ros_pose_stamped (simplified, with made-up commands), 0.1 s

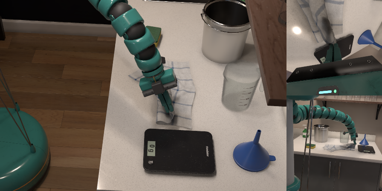R 261 -935 989, 10 -49 -87, 71 -58 41, 2. Camera -555 -1633 2078, 51 51 -70, 73 -68 4
pose: {position: {x: 0.2606, y: -0.9347, z: 0.9885}, orientation: {x: 0.887, y: 0.383, z: -0.054, w: 0.252}}
gripper: {position: 0.0021}

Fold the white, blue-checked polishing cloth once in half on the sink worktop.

pose: {position: {x: 0.2558, y: -0.9307, z: 0.9879}, orientation: {x: 0.888, y: 0.384, z: -0.057, w: 0.247}}
gripper: {position: 0.0028}
